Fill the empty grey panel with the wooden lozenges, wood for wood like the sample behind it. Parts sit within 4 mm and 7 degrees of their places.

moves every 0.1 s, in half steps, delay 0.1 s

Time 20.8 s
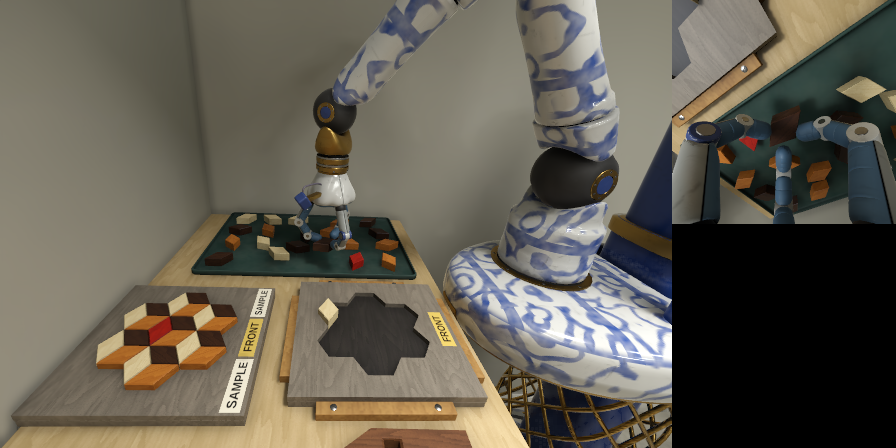C524 R503570387500600500457500590026t500476633i518512633m485508630e559452365

R523498408500560500500
R528502396500568500500t500504498i497494497
R529506398500570500500
R526510405500564500500
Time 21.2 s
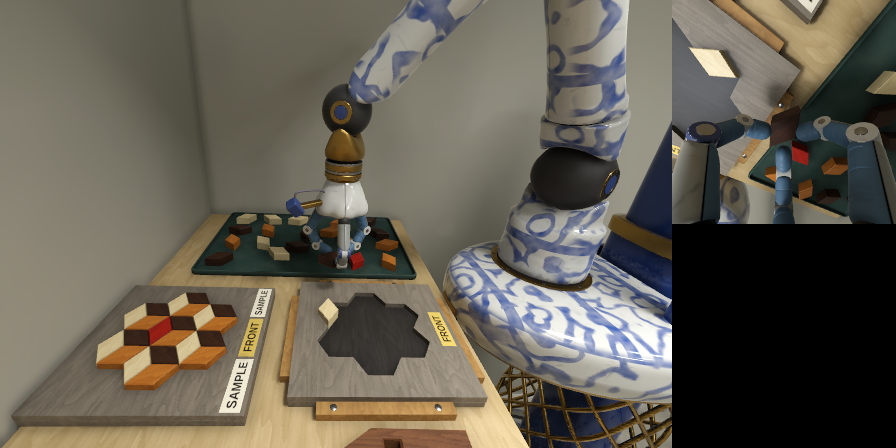C524 R508570369501600500496500600026t500476633i518512633m485508630e565451357

R523512418498554499500
R516510443497538500500
R509506466499524502500
R504502485500512500500
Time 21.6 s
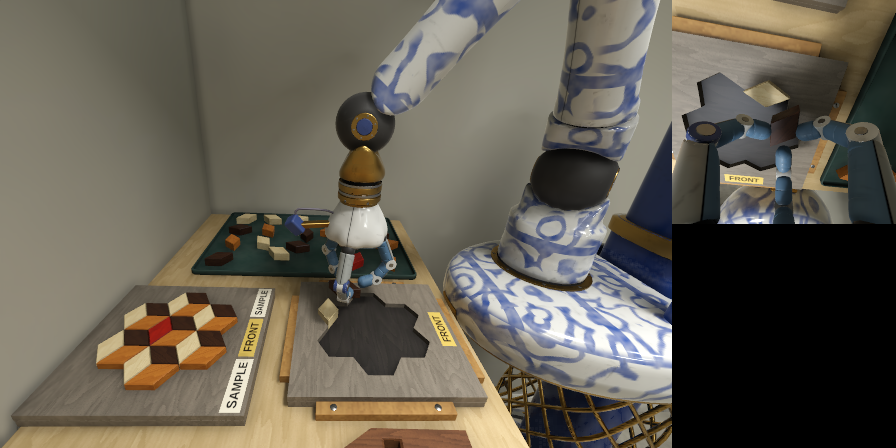C524 R513572352501600500535500594026t500476633i519512633m485508630e569451349

hold
R500500500
hold
hold
R499506502496498502500
